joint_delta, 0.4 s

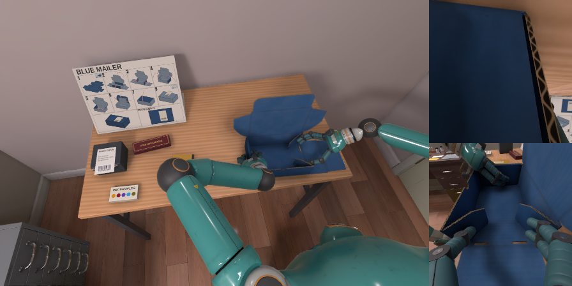R joints 68 65 -61 95 128 -44 20, 508 -96 50, 4 82 -57, 100 -5 0, 87, tips 0 -52 146, 12 53 148, -12 51 147. L joints 101 54 -105 122 22 -73 24, 539 129 27, 75 -1 -67, 1 100 1, 4, tips 0 13 144, 12 -8 143, -12 -8 146. Torso joints 434. Base. Camera 103 294 880, 52 -3 -85, -14 -99 -5

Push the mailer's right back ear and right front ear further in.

R529464478504462528552507t500496500i500503500m500504500 L482491491499452482521496t500479489i500511495m500519490 B500500500
